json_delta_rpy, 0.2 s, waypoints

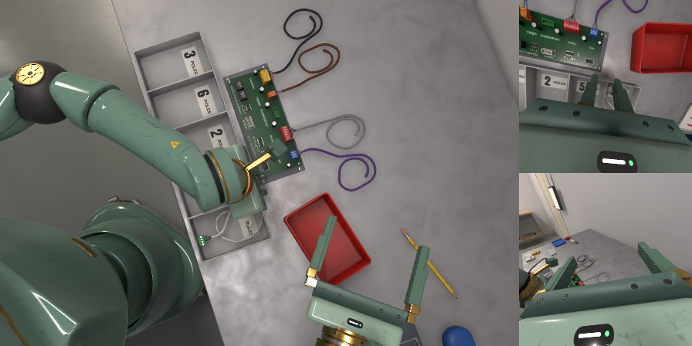R 466 -380 321, 95 28 -14, 29 -95 13, 110. L 451 -202 107, 22 -21 -95, -57 -82 5, 27. Camera 397 -238 870, 9 6 -99, 59 -81 1

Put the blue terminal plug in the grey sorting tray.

{"right": {"position": {"x": -0.1, "y": -0.2, "z": 0.0}, "rotation": {"roll": 0.0, "pitch": -0.1, "yaw": 0.0}}, "left": {"position": {"x": 53.6, "y": -8.0, "z": -3.4}, "rotation": {"roll": -4.0, "pitch": -7.7, "yaw": 0.8}}}
